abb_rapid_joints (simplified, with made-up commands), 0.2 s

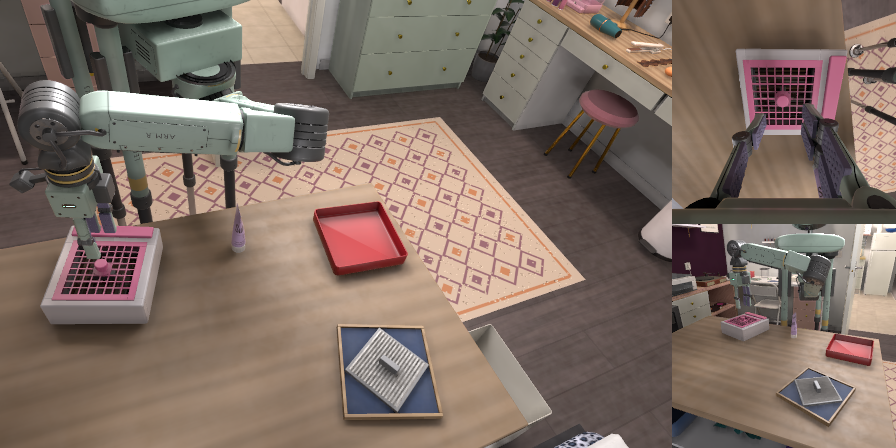R joints -2 113 69 111 60 100 13, 429 -351 156, 0 1 -100, -78 62 1, 46. Torso joints 504. Base. Camera 997 -475 790, -40 56 -73, 69 71 16
MoveAbsJ [-2.0,113.2,69.2,110.7,60.4,100.0,12.9], v10, fine, tool0;
g_MoveTo 45.6;
Set_torso [503.6];
Set_base [0.0,0.0,0.0];

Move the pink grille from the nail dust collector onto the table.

MoveAbsJ [-1.4,112.1,69.3,111.2,61.4,100.1,12.3], v40, fine, tool0;
